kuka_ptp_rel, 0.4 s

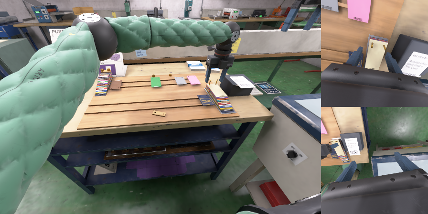R joints 0 113 14 92 114 -102 7, 598 -719 308, 0 0 -100, 0 -100 0, 110. L joints 106 -15 -95 71 107 -86 77, 649 -439 80, 0 0 -100, -15 -99 0, 66. Torso joints 473. Camera 142 -30 400, 74 -18 -65, -24 -97 -1

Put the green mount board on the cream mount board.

R: PTP_REL {A1 -0.06, A2 0.02, A3 0.02, A4 -0.10, A5 0.03, A6 0.00, A7 -0.07}
L: PTP_REL {A1 -0.07, A2 7.02, A3 -0.42, A4 3.46, A5 -0.31, A6 -0.50, A7 -3.55}
